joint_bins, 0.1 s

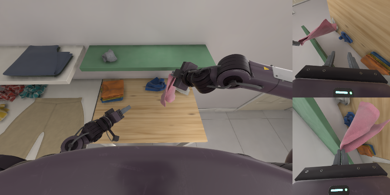R joints 93 66 -98 134 -45 -39 68, 511 -143 401, 75 24 -62, -66 37 -65, 2. L joints -42 22 0 132 -28 -17 70, 387 113 253, 73 -53 -43, 5 67 -74, 40. Torso joints 905. Base. Head 0 58. Camera 122 -1 801, 53 0 -85, 0 -100 0

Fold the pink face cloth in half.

128 120 129 126 121 124 140 2 128 129 125 124 133 133 112 93 128 128 128 128 128 128
